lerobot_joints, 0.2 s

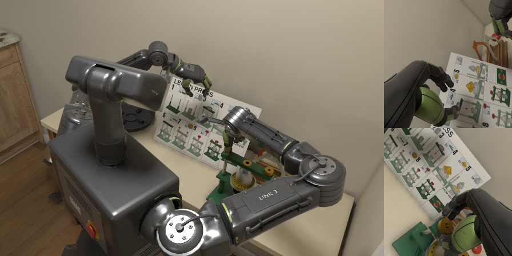R joints 105 25 -101 109 71 -58 57, 468 21 244, 0 -1 -100, 81 58 0, 31, tips 15 24 124, 24 70 126, 6 70 125, -10 39 62, -22 40 56. L joints 65 58 -39 112 73 -72 1, 522 238 334, 31 2 -95, -73 64 -23, 34, tips 14 -22 124, 24 -71 125, 6 -71 125, -10 -40 66, -21 -39 60. Torso joints 466. Base. Camera -222 -473 977, 56 55 -62, 73 -68 7
{"right_j1.pos": 105.2, "right_j2.pos": 24.9, "right_j3.pos": -100.8, "right_j4.pos": 108.7, "right_j5.pos": 71.0, "right_j6.pos": -58.4, "right_j7.pos": 56.9, "right_grip.pos": 33, "right_thumb_x.pos": 15.1, "right_thumb_y.pos": 23.9, "right_thumb_z.pos": 123.9, "right_index_x.pos": 23.7, "right_index_y.pos": 70.2, "right_index_z.pos": 125.6, "right_middle_x.pos": 6.1, "right_middle_y.pos": 70.4, "right_middle_z.pos": 125.1, "right_ring_x.pos": -9.6, "right_ring_y.pos": 39.4, "right_ring_z.pos": 62.3, "right_little_x.pos": -21.7, "right_little_y.pos": 39.7, "right_little_z.pos": 55.9, "left_j1.pos": 65.5, "left_j2.pos": 58.4, "left_j3.pos": -39.1, "left_j4.pos": 111.9, "left_j5.pos": 73.1, "left_j6.pos": -72.4, "left_j7.pos": 0.9, "left_grip.pos": 36, "left_thumb_x.pos": 14.5, "left_thumb_y.pos": -22.2, "left_thumb_z.pos": 124.2, "left_index_x.pos": 23.7, "left_index_y.pos": -71.4, "left_index_z.pos": 125.0, "left_middle_x.pos": 6.0, "left_middle_y.pos": -71.1, "left_middle_z.pos": 125.1, "left_ring_x.pos": -9.6, "left_ring_y.pos": -39.9, "left_ring_z.pos": 65.7, "left_little_x.pos": -21.5, "left_little_y.pos": -38.8, "left_little_z.pos": 59.6, "t1.pos": 466.5, "forward.pos": 0.0, "left.pos": 0.0, "turn_left.pos": 0.0}

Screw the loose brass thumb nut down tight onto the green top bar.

{"right_j1.pos": 102.2, "right_j2.pos": 27.7, "right_j3.pos": -98.5, "right_j4.pos": 103.3, "right_j5.pos": 85.8, "right_j6.pos": -50.4, "right_j7.pos": 24.0, "right_grip.pos": 33, "right_thumb_x.pos": 15.4, "right_thumb_y.pos": 24.0, "right_thumb_z.pos": 124.0, "right_index_x.pos": 23.8, "right_index_y.pos": 70.7, "right_index_z.pos": 125.5, "right_middle_x.pos": 6.0, "right_middle_y.pos": 70.5, "right_middle_z.pos": 125.0, "right_ring_x.pos": -9.7, "right_ring_y.pos": 40.2, "right_ring_z.pos": 65.2, "right_little_x.pos": -21.4, "right_little_y.pos": 39.9, "right_little_z.pos": 57.1, "left_j1.pos": 65.4, "left_j2.pos": 58.4, "left_j3.pos": -39.1, "left_j4.pos": 111.9, "left_j5.pos": 73.0, "left_j6.pos": -72.3, "left_j7.pos": 0.9, "left_grip.pos": 36, "left_thumb_x.pos": 14.6, "left_thumb_y.pos": -21.4, "left_thumb_z.pos": 124.2, "left_index_x.pos": 23.7, "left_index_y.pos": -71.9, "left_index_z.pos": 125.1, "left_middle_x.pos": 5.9, "left_middle_y.pos": -71.0, "left_middle_z.pos": 125.1, "left_ring_x.pos": -9.6, "left_ring_y.pos": -39.8, "left_ring_z.pos": 65.6, "left_little_x.pos": -21.1, "left_little_y.pos": -39.3, "left_little_z.pos": 59.3, "t1.pos": 467.1, "forward.pos": 0.0, "left.pos": 0.0, "turn_left.pos": 0.0}
